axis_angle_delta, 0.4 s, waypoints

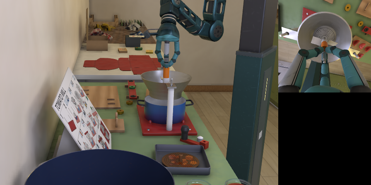R 154 294 1004, 0 0 -100, 41 -91 0, 6, tips 0 -12 152, 10 6 152, -10 6 152. Base. Camera -557 1666 1356, 50 -82 -30, -85 -53 2

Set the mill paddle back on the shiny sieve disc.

position: 0.1 0.0 -2.1; rotation: 0.94 -0.34 -0.09 0.1; gripper: 0.0; thumb: 0.0 1.3 -0.7; index: -1.6 -1.0 -1.0; middle: 1.5 -0.9 -0.9
base: 0.0 0.0 0.0
